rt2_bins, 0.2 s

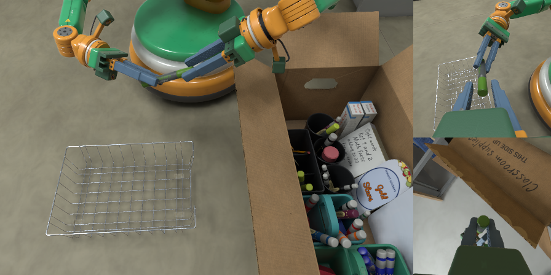R 365 182 324, -12 99 -7, -79 -14 -59, 15. L 329 250 365, 39 -69 -61, -88 -48 -2, 30. Camera 702 545 807, -47 -32 -82, -56 83 -1

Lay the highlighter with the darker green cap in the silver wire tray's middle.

0 128 128 133 110 118 128 222 128 129 127 136 132 129 160
